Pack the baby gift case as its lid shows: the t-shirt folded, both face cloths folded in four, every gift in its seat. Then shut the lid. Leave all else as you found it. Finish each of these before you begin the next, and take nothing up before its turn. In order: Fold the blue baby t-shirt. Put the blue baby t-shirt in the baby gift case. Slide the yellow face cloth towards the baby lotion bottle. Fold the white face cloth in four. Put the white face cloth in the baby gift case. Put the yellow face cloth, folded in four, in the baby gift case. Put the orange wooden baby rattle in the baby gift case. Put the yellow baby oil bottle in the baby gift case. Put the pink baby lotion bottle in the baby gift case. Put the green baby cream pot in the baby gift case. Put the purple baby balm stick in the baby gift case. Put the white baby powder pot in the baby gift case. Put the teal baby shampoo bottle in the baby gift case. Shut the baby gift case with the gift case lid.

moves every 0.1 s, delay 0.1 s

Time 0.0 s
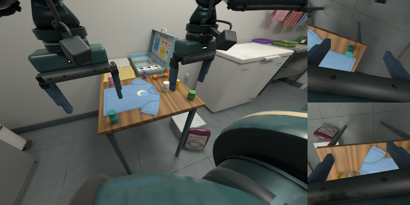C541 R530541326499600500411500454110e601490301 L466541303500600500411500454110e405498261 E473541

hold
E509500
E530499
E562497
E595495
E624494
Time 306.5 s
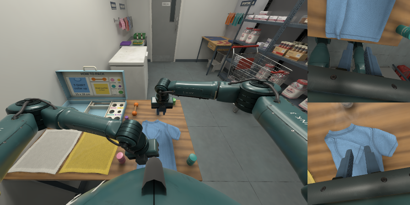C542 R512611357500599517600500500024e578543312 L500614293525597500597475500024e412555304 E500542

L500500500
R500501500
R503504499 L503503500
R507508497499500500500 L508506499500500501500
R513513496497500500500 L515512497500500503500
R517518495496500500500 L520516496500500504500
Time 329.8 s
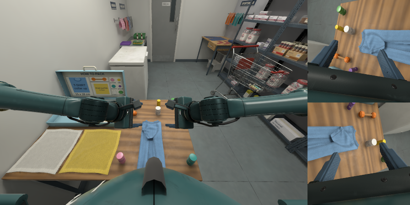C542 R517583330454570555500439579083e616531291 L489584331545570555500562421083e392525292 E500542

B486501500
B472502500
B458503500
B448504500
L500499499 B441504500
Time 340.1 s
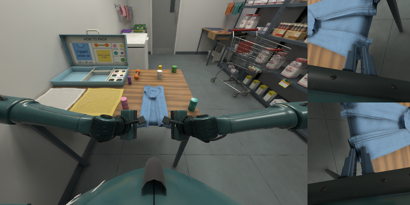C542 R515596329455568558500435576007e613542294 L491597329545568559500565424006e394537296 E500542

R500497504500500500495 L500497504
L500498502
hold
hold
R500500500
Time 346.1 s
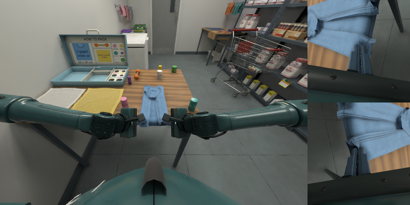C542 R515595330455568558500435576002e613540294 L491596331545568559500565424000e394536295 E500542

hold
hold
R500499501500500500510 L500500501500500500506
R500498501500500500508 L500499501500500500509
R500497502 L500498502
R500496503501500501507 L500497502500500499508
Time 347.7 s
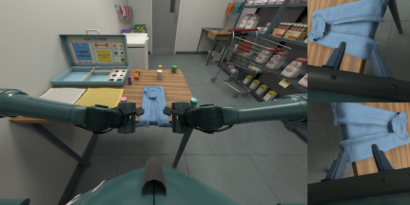C542 R515586329454568557500435576057e614536293 L491588330545568557500564424057e393530294 E500542

R500500494 L500500494
R500500497 L500500497
R500500499 L500500499
hold
hold
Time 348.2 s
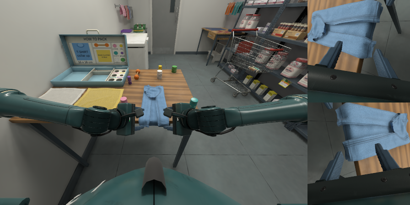C542 R515586327454568557500435576066e614536293 L491588327545568557500564424066e393530294 E500542

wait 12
R500504499500500500504 L500504500500500500504
R500508499500500500514e499501502 L500508499501500500514
R500514499501500500500 L500514499
R500518499501500500512 L500517499501500500516
R500521498501500500500 L500520499501500500500
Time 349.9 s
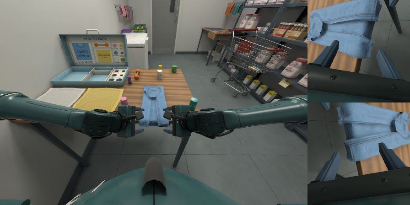C542 R515589327454568558500435576080e614537294 L491591327545568558500565424080e393533294 E500542

R500521499502500499507 L500521499502500500507
R500519499 L500519499e504513502
R500517499 L500516499
R501513499 L501513500e501514499
R501510500 L500511501e498518496
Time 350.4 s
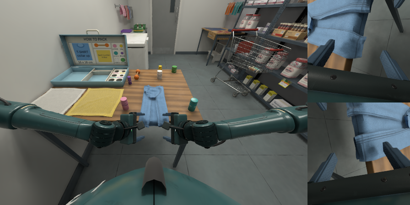C542 R515600326455567559500434575096e613545294 L491601327545566560500567426096e394541295 E500542

R500507503 L499507503e498513496
R500504505 L499504505e500506498
R500501506 L500500506
R500499507 L500498507
R500496507 L500495507
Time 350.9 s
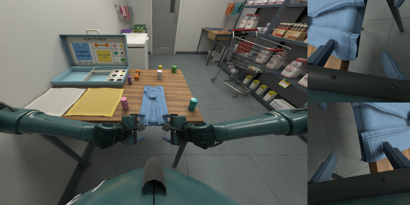C542 R515603328455567559500433575096e612547294 L491604329546566560500567426096e393546294 E500542

R500493506 L500493506
R500493508 L500493507
R500495511 L500495510
R500498513 L500498513
R500499513e497494503 L500499513
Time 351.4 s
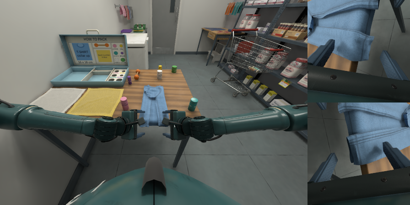C542 R515600332455567559500434575096e612544294 L491601333545566559500567425096e394543294 E500542

R500499511 L500500511
R500500507 L500500508
hold
R500500501
hold
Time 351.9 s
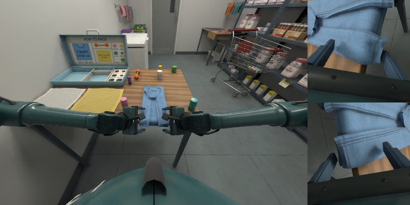C542 R515600337455567559500434575096e611543295 L491601338546566559500567425096e394542295 E500542

hold
R500502498 L500502498
R500504496501500500500 L500504497
R500507495 L500507495501500501500
R500507495 L500508495
R500505496 L500506496500500500500
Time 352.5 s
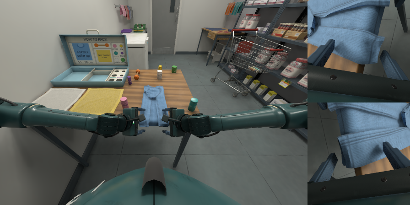C542 R515601336455566560500433574096e612544295 L491603337545566560500567426096e394544295 E500542

R500503498 L500503498
hold
hold
R500501501 L500500501
R500501503 L500500503
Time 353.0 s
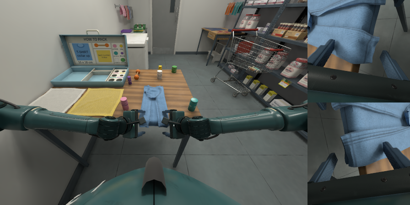C542 R515603335455566560500433574096e612546295 L491605335545566560500567426096e394545295 E500542

R500501505 L500500505
R501501507 L500501506
R501501506 L500501506
R500501505 L500500504
L499500502
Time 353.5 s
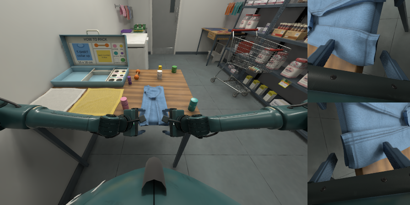C542 R515603337455566560500433574096e611546295 L491605338545566560500567426096e395545295 E500542

hold
L500501501
hold
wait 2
R500499501 L500498500
R500496502 L500496501e502494502
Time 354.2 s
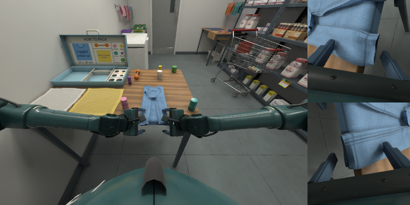C542 R515603338455566560500433574096e611546295 L491605338545566560500567426096e395545295 E500542

R501493503 L500493502
R500491503500500501497 L500490502499500500497
R500489502e500488501 L500489502499500500497
R500489501e501487501 L500489501500500500496
R500489500e501491500 L500489500
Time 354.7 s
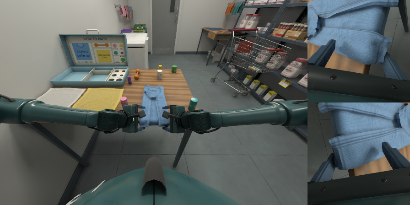C542 R515598339454566560500433574093e612542295 L491600339545567559500567425091e395541296 E500542

R500490499499500500488e501496499 L500489500500500500491
R500490498e501495499 L500490498
R500490497500500500482 L500491496500500500485
R500491496 L500492495
R500493495500500500488 L501493495500500500487
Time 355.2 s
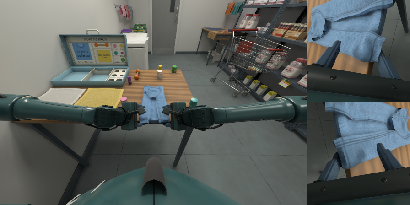C542 R515593338454566559500433574068e612538295 L490595338545567560500567425069e394537295 E500542

R500495495 L501495496
R500496497 L500496497
R500498499
hold
L500500500
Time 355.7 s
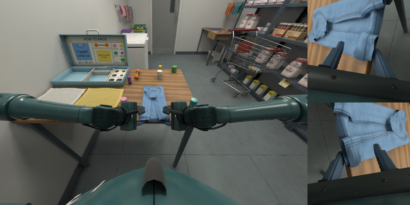C542 R515591336454566559500433574060e613537294 L491592336545567560500567425060e393536295 E500542

hold
R500500499500500500494 L500500500500500500495
R500501499 L500501499
R500502498500500500489 L500501498500500500488
R499502497 L500502497
R499502496500500499490 L500502496500500500490
R500503495 L500503496
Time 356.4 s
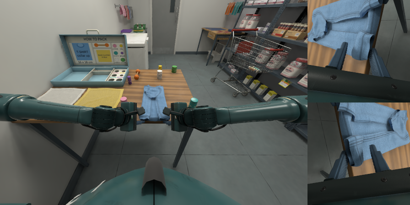C542 R515591335454566559500433574045e613538294 L491593336545567560500567425046e393536295 E500542

R500503495500500500491 L500503496500500500490
R500503496 L500503496
R500502496500500500491 L500503496500500500491
R500503496 L500502496
R500502496500500500492 L500502496500500500492
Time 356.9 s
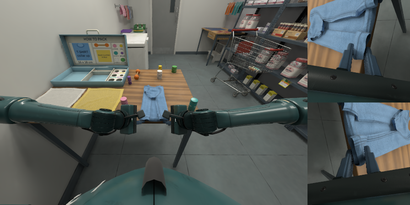C542 R515593333454566559500433574019e613539294 L491594333545566560500567426019e393538294 E500542

R500502496 L500502496
R500502496500500500496 L500502495500500500495
R500502496 L500502495
R500502496 L500502496
R500501497 L500501497
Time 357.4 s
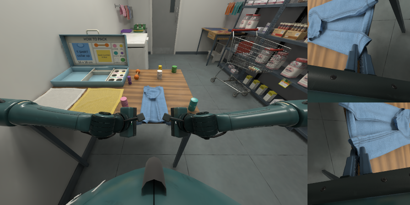C542 R515594331454566559500433574006e613541294 L491595331545566560500567426007e393539294 E500542

R500500497 L500499498
R500498498500500500490 L500498499
R500498499 L500498499
R500498500 L500498499
R500497499 L500497499
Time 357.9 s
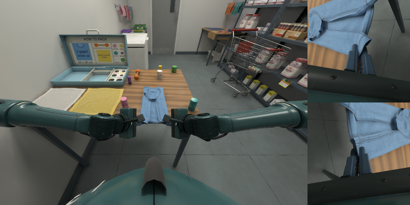C542 R515594329454566559500433574005e613541294 L491595330545566560500567426007e393540294 E500542

hold
R500498500 L500498500
hold
hold
hold
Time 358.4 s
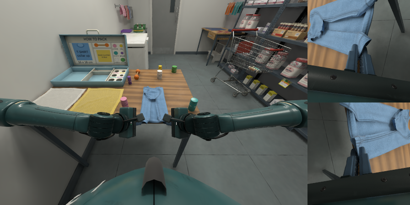C542 R515593329454566559500433574005e613540294 L491594330545566560500567426006e393539294 E500542

R500497500 L500497499e500493501
R500493499499501500500 L500494499499500500500e501491501
R500488499498501499500e498486503 L501488499
R499483500497501499500 L500484499498500500500
R500478500497501499500 L499478499496499501500
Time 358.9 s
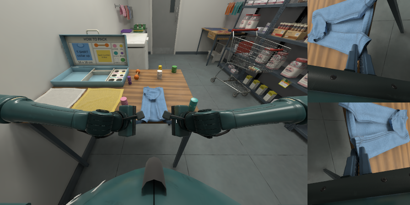C542 R515589329456568559500434576005e613537294 L491590329545567559500566425006e393536294 E500542

R500474499496501499500 L500474499495499501500
R500473499495501499500 L501473499495500501500
R500472500494501500500e499477497 L500473499495500501500
R500472500494500500500e501475495 L499473499495499501500
R500472500494500500500 L500473499495499500500e501477495
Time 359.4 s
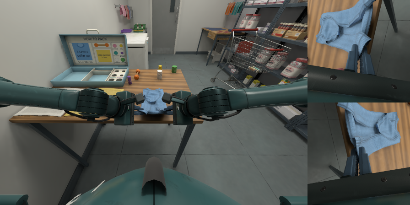C542 R515575328458573553500441581005e613526294 L490577329543573553500559419006e393525293 E500542

R500473499495500500500 L500473500494500500500
R500473499495500500500 L500473500494500500500
R500474501494501500500 L500475500495500500500
R500476503494500500500 L500477502495500500500
R500482507495500500500 L500482507495500500500
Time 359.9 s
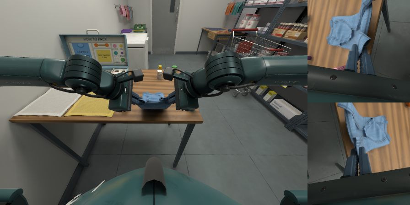C542 R515561328458578546500450586005e613517291 L490562329543578546500551414006e393515290 E500542

R500489512495500500500 L500488511495500500500
R500497517495500500500 L500496517495500500500
R500502521496500500500 L500501521496500500500
R501504521497500500500 L500504522497500500500
R501505519498500500500 L500504519497500500500
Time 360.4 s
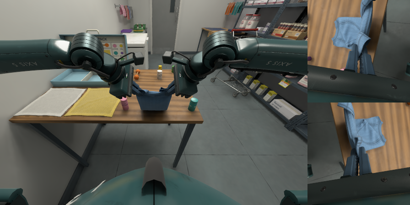C542 R515557336458582539500457590004e610515293 L490559337543581539500543410006e395514291 E500542

R500504513498500500500 L500504513e505500504
R500503508e497498502 L500503508499500500500
R500501504 L499500504
L499500502
hold
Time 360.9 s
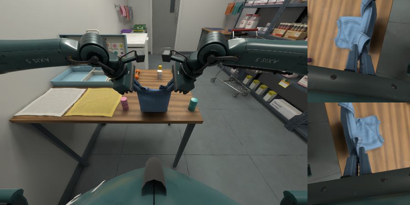C542 R515559342458583537500459591004e609516295 L490560342543582537500541409006e397514294 E500542

hold
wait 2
R500501503499500500500 L500502502499500500500
R500504507498500500500 L500504506498500500500
R500508512496501500500 L500508512496500501500
R500511516495501500500 L499511517495499501500
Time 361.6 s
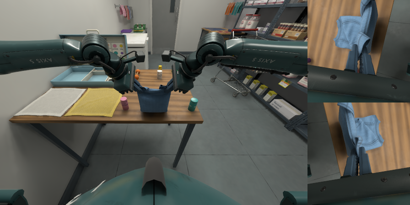C542 R515560344458583536500461592004e608517295 L490561344543583535500539408006e397515294 E500542

R500513519494500499500 L499513520494499501500
R500514521494500499500 L499513521494500501500
R499515522493500500500 L500514522494500501500
R500515522493500500500 L499515522494500501500
R500516521493501499500 L499516521493500501500
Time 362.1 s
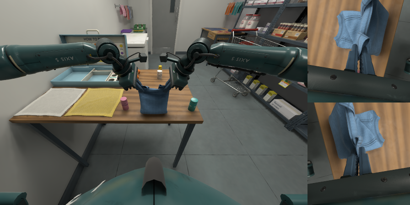C542 R514567355459587526500472596004e602521301 L490568355541587526500529404006e403519300 E500542

R500516520494501499500 L499516521493499500500
R500518519494500499500 L500517520494499500500
R500519518493500499500 L500518519494500501500
R501519518493500499500 L500519518493500501500
R501519518493500499500 L499519518493500501500
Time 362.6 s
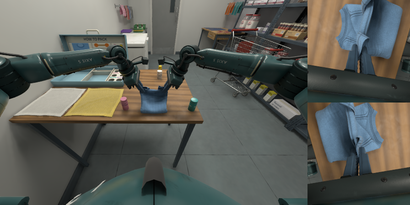C542 R514576365460591515500484599004e593527307 L490578366540591515500516401006e411525306 E500542

R501521517493501499500 L499520518493500501500
R500521516493501499500 L500520517493500501500
R500519513494500499500 L500519514494499501500
R500517511494500499500 L500518511495499502500
R500513508496500499500 L499514508496500501500
